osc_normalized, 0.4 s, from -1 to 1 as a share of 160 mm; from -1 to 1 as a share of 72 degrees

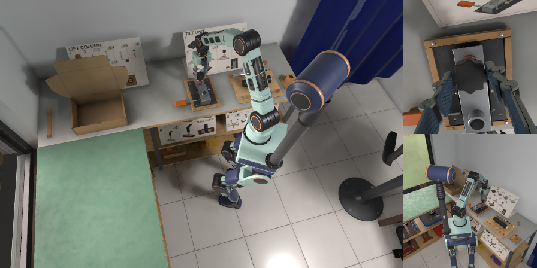R 443 -339 120, 0 -2 -100, -78 -63 1, 50. Base. Camera 188 743 1392, 9 -47 -88, -96 -29 6

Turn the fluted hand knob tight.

[-0.005, -0.002, -0.001, 0.003, -0.014, -0.634, 0.44, 0.000, 0.000, 0.000]
